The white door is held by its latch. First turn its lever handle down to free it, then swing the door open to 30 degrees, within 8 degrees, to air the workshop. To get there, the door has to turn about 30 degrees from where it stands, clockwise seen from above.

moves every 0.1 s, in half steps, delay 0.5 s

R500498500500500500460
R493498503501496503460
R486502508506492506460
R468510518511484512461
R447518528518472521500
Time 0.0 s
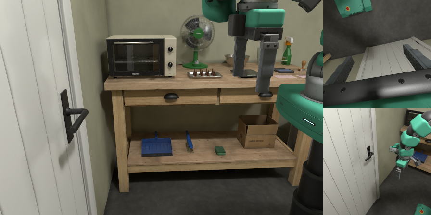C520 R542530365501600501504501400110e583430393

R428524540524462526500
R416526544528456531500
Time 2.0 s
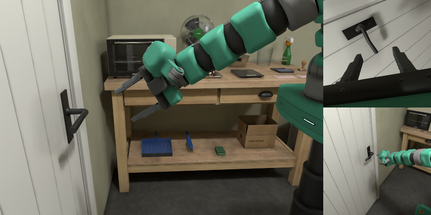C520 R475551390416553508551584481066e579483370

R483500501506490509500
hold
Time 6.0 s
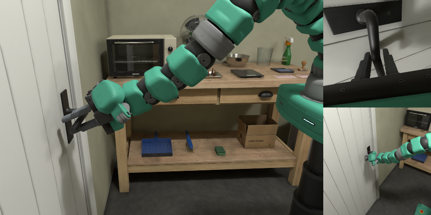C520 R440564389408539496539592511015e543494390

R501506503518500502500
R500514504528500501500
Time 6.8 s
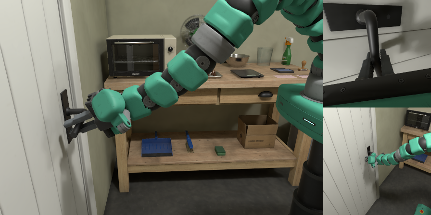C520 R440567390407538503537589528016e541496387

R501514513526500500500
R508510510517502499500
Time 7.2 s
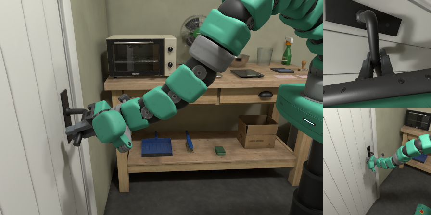C520 R440572392407534514536578552016e537500385

R549500500500508500500
R567498495496512500500
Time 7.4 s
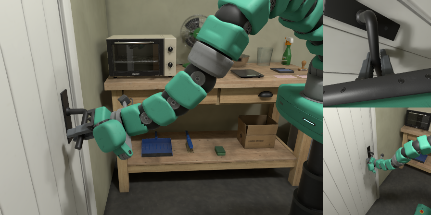C520 R440573393407532517535572560016e536502384

R581496491491514499500
R595494484486516500500
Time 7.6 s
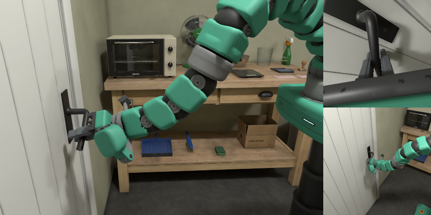C520 R442574394407531520536569563016e537503382

R599490477478516501500
R598486471472518504500
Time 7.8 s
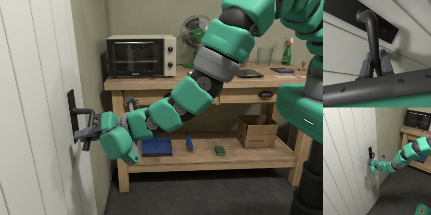C520 R447574394408531523538568562016e540502379

R595484469469518504500
R592482466468518506500
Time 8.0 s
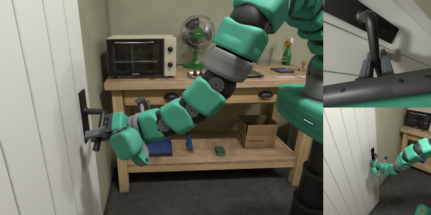C520 R456574393409531527542570559016e546500373

R592480463467518508500
R593480461470516510500
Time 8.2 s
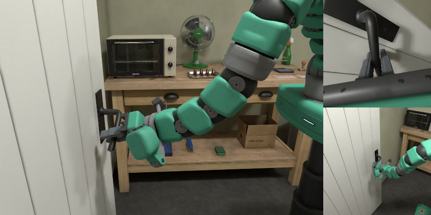C520 R468572391411533531545574550016e555497366

R591480460470516510500
R588482458473516509500e580478463
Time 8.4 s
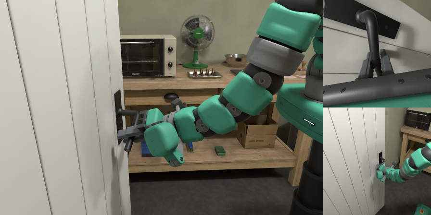C520 R479571387413535533547580539016e563493361

R582484459476516509500e574484464
R570486463481512507500
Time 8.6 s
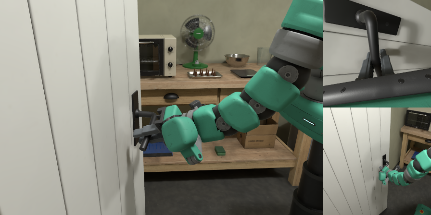C520 R489569384414537535547584526016e570489356

R560490469486510508500
R544492475490508505500
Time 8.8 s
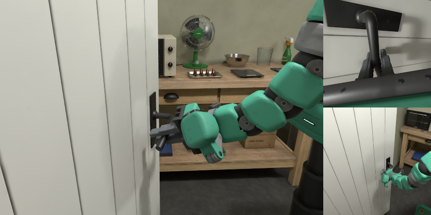C520 R499567379415538537545588514016e578485353

R536494480491506504500
R523494486492504505500
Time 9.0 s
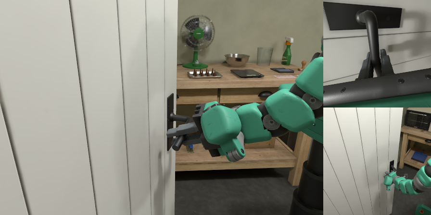C520 R509565375417538540543590503016e586483349

R512494491493502503500
hold
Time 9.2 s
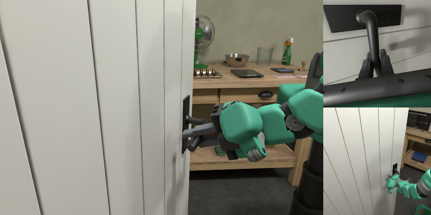C520 R516564371418538541541591497016e591482346

hold
hold
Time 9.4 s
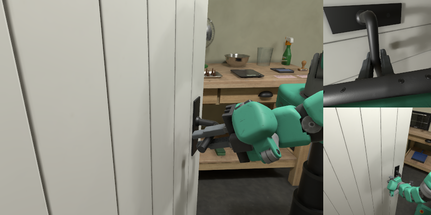C520 R520564369418539543540591493016e593481345

R501496498499498502540
R501496498499498502540
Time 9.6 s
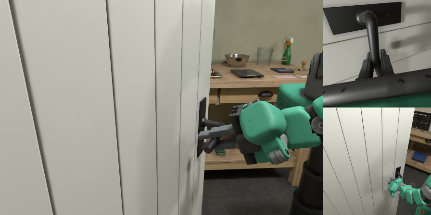C520 R522563368419539543539592491016e594480344

R504496498497500501540
R505494496497500501523
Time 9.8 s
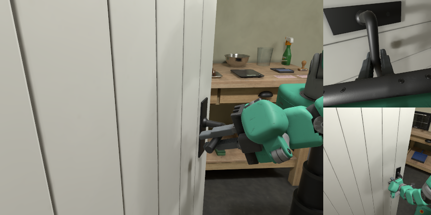C520 R522563368419539543539592491016e594480345

R509492494
R518488490
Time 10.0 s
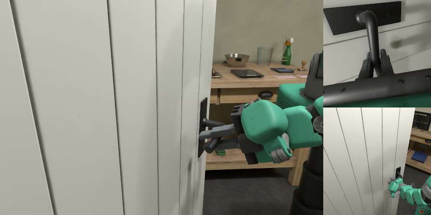C520 R522563368418539543539592491017e595480344

R532482482
R545476476
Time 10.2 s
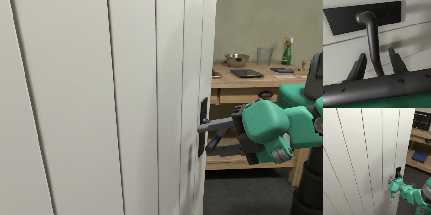C520 R522563368418539543538592490056e595480344

R558470470
R565470467
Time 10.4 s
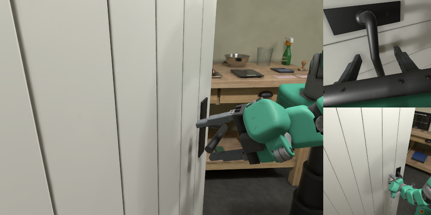C520 R523563367418539542538592490071e596480344

R562470468e552476492
R556472471
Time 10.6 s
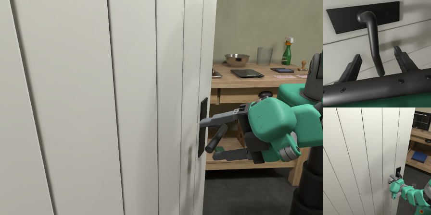C520 R526561366418539542538592490071e598478344

R545478476
R532484482
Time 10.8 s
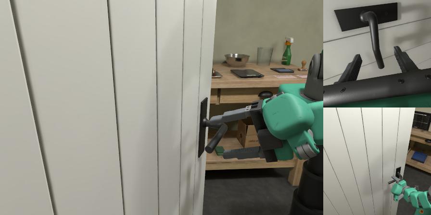C520 R532558363418539542538592490071e603475344

R515490491
hold
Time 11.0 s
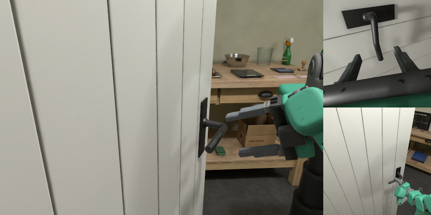C520 R539555359418539542538592490071e609472343

hold
hold
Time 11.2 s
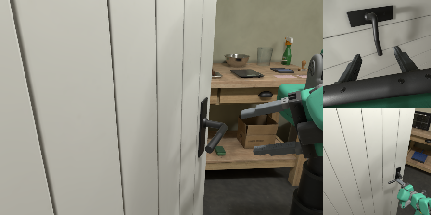C520 R544553356418539542538592490071e613470343

hold
hold
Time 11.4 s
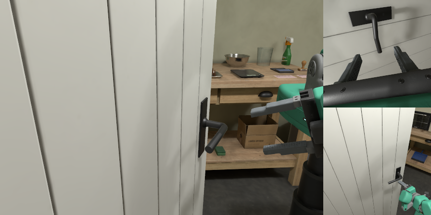C520 R546552355418539542538592490071e614469343

hold
hold
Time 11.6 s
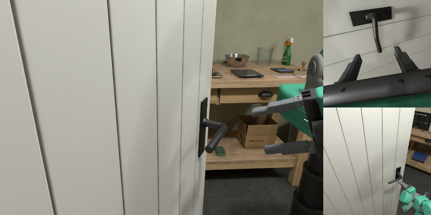C520 R546552355418539542538592490071e614469343

hold
hold
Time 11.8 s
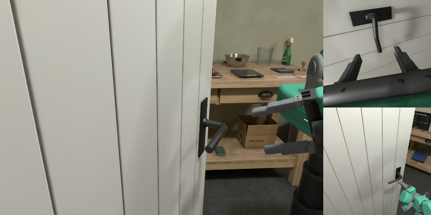C520 R546552355418539542538592490071e614469343

hold
hold
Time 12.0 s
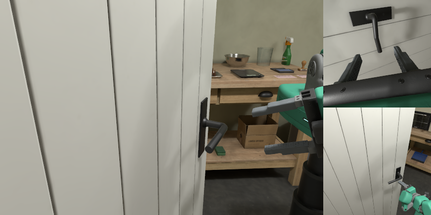C520 R546552355418539542538592490071e614469343

hold
hold
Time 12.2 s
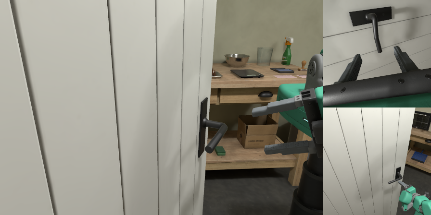C520 R546552355418539542538592490071e614469343

hold
hold
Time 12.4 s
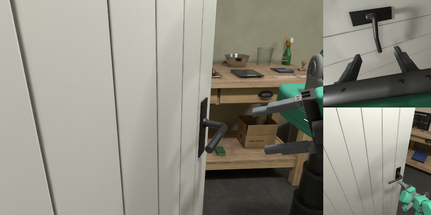C520 R546552355418539542538592490071e614469343

hold
hold
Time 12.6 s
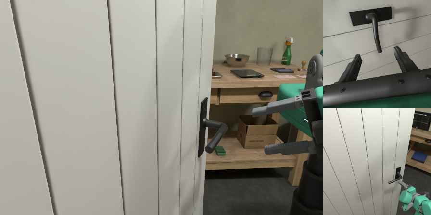C520 R546552355418539542538592490071e614469343

hold
hold
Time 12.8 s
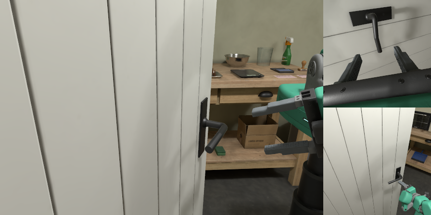C520 R546552355418539542538592490071e614469343

hold
